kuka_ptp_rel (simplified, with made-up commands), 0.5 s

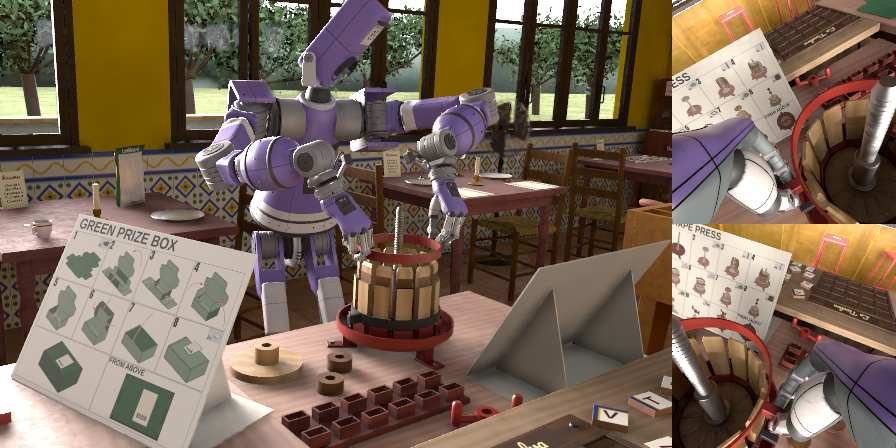R joints 93 29 -60 73 73 -73 26, 608 -81 239, -30 24 -92, 93 31 -22, 6, tips 15 34 126, 21 54 123, 5 55 123, -10 41 62. L joints 128 42 -115 102 74 -60 84, 547 138 240, -18 -19 -96, -95 -23 23, 6, tips 14 -34 125, 20 -55 124, 5 -55 122, -10 -40 62. Torso joints 453. Base. Camera 1905 -625 616, -91 34 -22, 35 94 3

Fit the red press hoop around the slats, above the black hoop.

R: PTP_REL {A1 -0.68, A2 -0.15, A3 0.02, A4 -0.50, A5 -0.09, A6 0.49, A7 0.06}
R: GRIP(0.0)
L: PTP_REL {A1 -0.77, A2 -0.17, A3 -0.10, A4 -0.47, A5 -0.59, A6 0.50, A7 0.08}
L: GRIP(0.0)
